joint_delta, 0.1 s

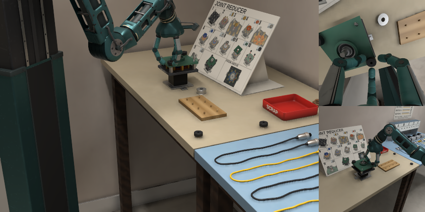R joints -77 15 106 9 -82 168, 163 424 965, 1 0 -100, 1 -100 0, 35, tips 0 -25 152, 22 13 153, -22 13 152. Torso joints 779. Base. Camera 953 -1066 1477, -46 81 -38, 88 48 -3

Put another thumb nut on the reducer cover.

R509507504537480452499t500499500i500500500m500500499 B500500500
